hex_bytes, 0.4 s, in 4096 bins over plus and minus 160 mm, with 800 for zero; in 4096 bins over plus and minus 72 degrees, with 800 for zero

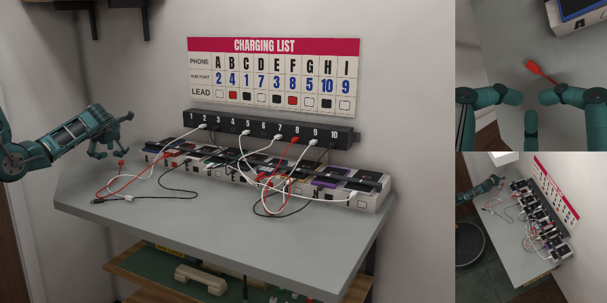R -396 438 1285, -8 86 50, 15 50 -85, 22, tips 0 -20 136, 17 10 137, -17 10 136. Base. Camera 491, -1 33 95, 100 3 0

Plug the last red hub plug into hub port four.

8E27239A2800800800D32800800800800800800800800800800800800
